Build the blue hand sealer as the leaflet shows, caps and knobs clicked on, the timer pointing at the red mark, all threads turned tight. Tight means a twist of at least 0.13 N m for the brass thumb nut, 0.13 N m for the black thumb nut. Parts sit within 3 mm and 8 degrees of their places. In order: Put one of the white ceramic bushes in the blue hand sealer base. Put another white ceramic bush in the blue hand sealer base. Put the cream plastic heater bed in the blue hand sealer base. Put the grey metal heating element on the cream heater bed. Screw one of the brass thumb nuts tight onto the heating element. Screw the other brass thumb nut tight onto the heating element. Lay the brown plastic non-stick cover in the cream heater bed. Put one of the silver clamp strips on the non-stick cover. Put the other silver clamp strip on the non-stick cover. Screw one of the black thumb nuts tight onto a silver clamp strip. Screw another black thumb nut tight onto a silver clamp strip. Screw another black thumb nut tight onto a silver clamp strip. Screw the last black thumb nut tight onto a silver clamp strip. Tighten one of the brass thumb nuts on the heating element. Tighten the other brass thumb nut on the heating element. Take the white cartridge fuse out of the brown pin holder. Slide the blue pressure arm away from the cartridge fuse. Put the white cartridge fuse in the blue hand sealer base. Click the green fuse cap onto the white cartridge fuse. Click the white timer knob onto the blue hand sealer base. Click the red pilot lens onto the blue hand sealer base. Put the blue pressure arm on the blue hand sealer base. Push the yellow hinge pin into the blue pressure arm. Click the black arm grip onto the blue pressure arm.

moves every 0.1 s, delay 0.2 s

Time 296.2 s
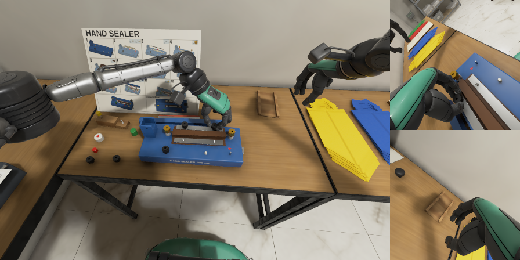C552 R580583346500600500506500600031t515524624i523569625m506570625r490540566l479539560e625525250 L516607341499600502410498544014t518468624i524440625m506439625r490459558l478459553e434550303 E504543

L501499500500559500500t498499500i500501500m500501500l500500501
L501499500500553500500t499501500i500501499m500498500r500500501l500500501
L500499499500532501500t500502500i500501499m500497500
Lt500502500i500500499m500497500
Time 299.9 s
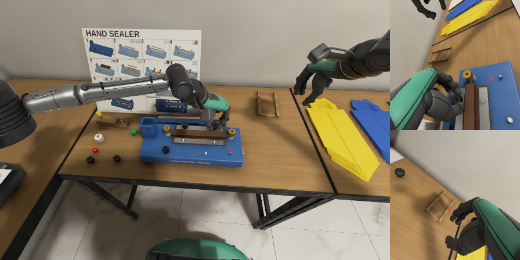C552 R580583346500600500506500600031t515524624i523569625m506570625r490540566l479539560e625525250 L516607341499600502404499472014t518468624i523440624m506438624r490460564l479461558e418550298 E504543

L501499501499551500500t496483494r500500497l501499498
L502499500499552499500t494484494i499509497r500500497l500500498
L502499500500552500500t492484495r500500497l500500498e553495510
L501499500500552500500t489484495l500500498
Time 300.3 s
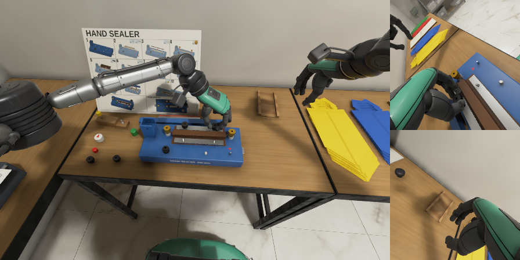C552 R580583346500600500506500600031t515524624i523569625m506570625r490540566l479539560e625525250 L516608341499600502411498546011t523466623i523440625m506440624r491460560l479460555e432554301 E504543

L502498500499546500500e557486504
L502498500499528500500t486486494r499499498l500499498
hold
Lt484487494i499506498m500507497
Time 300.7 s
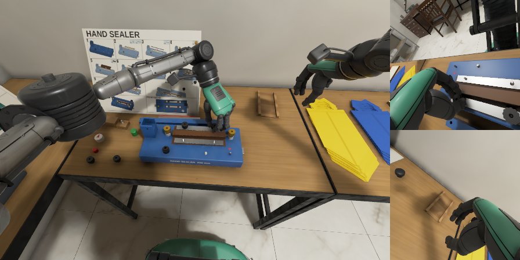C552 R580583346500600500506500600031t515524624i523569625m506570625r490540566l479539560e625525250 L515608340500600501450499587008t525464623i524442624m506440624r491460558l479460553e451550304 E504543

Lm500508497r500498499l500499499
L504498501500507500500
L504499501500525500500
L504498501500536500500
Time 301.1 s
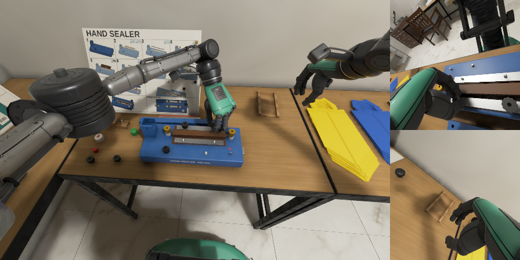C552 R580583346500600500506500600031t515524624i523569625m506570625r490540566l479539560e625525250 L515608340500600502453498588008t523463623i524442624m506439624r490458556l478459551e453549304 E504543

L504498500499526500500
L505498500500511499500
L505498499500503499500t494488495i498505498r500499500
hold
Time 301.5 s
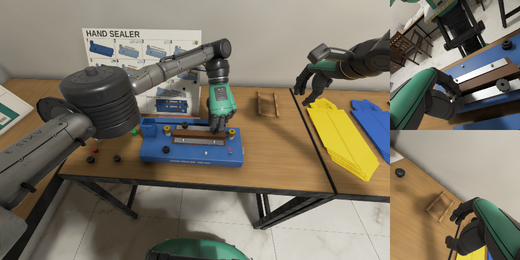C552 R580583346500600500506500600031t515524624i523569625m506570625r490540566l479539560e625525250 L515608340500600501487499599007t524462622i524442624m506439625r490458556l478459551e466548302 E504543

Lt493489496m500508497
Lt492496498i500501499m500503498r500501502l500501501
L504498500t490506502i500495501m500497500r500501504l501502506
Lt490512503i500492502m500494501r500502508l501502505
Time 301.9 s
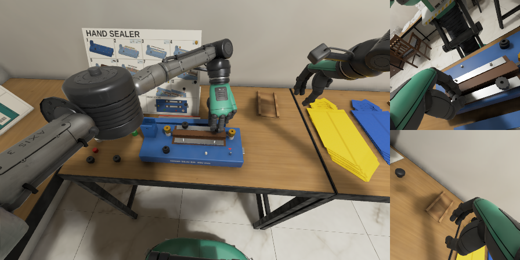C552 R580583346500600500506500600031t515524624i523569625m506570625r490540566l479539560e625525250 L515608340500600501488499599006t526462622i523441624m506439624r490457556l478459551e466548302 E504543

Lt488512502i500492501m500494501r500502507l500501503
Lt492509500l500500502
Lt497503500
Lt501500500i501500500r500500501l500500502
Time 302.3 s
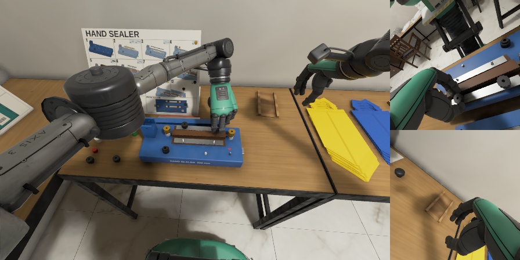C552 R580583346500600500506500600031t515524624i523569625m506570625r490540566l479539560e625525250 L516607340500600501488499599025t515473624i523433625m506433625r490460564l478461556e467547301 E504543

Li500501500l500500502
hold
hold
Ll501500501
